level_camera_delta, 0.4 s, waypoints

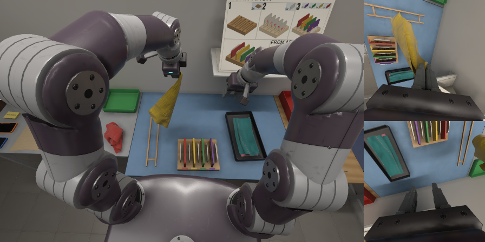R 203 505 456, -13 95 29, -99 -13 0, 39. L -23 407 472, 8 91 39, 6 -40 91, 6. Base. Head 5 57. Camera 1678, 0 84 54, 100 0 0

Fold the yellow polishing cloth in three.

R504507496502469500500 L500494500502499506494 B500500500 E501500
